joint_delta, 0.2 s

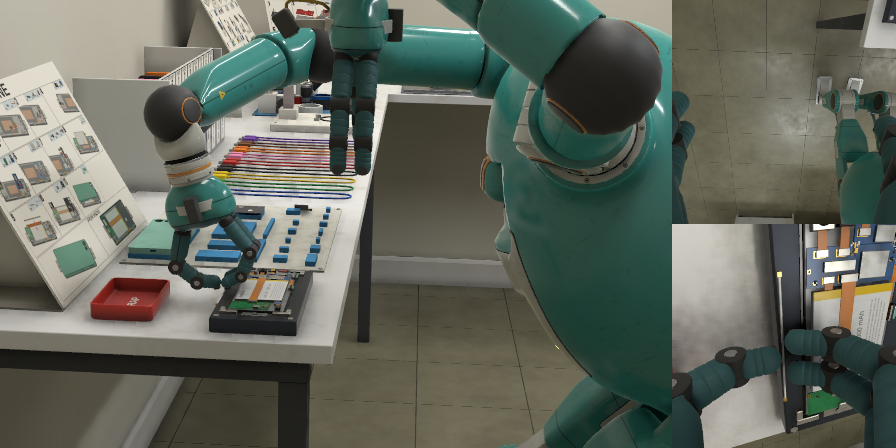R joints 129 16 -97 53 -57 85 59, 507 102 787, -27 -1 -96, -96 0 27, 2, tips 0 -11 130, 12 9 131, -12 9 131. L joints 133 117 -64 122 -55 115 -47, 321 382 1038, 0 0 -100, 0 -100 0, 126, tips 0 75 145, 12 -74 147, -12 -74 147. Torso joints 338. Base. Camera 250 1468 1251, 8 -96 -26, -100 -9 2

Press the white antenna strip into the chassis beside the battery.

R497499499502498496501501t500500500i500500500m500500500 B500500500
